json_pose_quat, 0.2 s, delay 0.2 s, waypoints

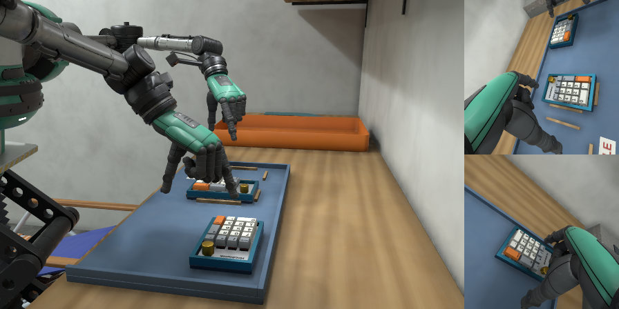R 472 -197 115, 0 0 -100, 97 -26 0, 72, tips 15 -12 123, 15 105 124, 7 44 74, -10 40 66, -21 40 59. L 517 121 145, 0 0 -100, -44 90 0, 72, tips 15 12 123, 15 -106 123, 6 -43 74, -10 -40 66, -21 -39 60. Base. Camera 498 -825 347, 4 96 -27, 100 -5 -1
{"right": {"position": [0.472, -0.197, 0.115], "rotation": [0.001, 0.793, 0.609, -0.002], "gripper": 0.072, "thumb": [0.015, -0.012, 0.123], "index": [0.015, 0.105, 0.124], "middle": [0.007, 0.044, 0.074], "ring": [-0.010, 0.040, 0.066], "little": [-0.021, 0.040, 0.059]}, "left": {"position": [0.517, 0.121, 0.145], "rotation": [0.002, -0.226, 0.974, 0.000], "gripper": 0.072, "thumb": [0.015, 0.012, 0.123], "index": [0.015, -0.106, 0.123], "middle": [0.006, -0.043, 0.074], "ring": [-0.010, -0.040, 0.066], "little": [-0.021, -0.039, 0.060]}, "base": [0.000, 0.000, 0.000]}

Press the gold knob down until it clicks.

{"done": true}
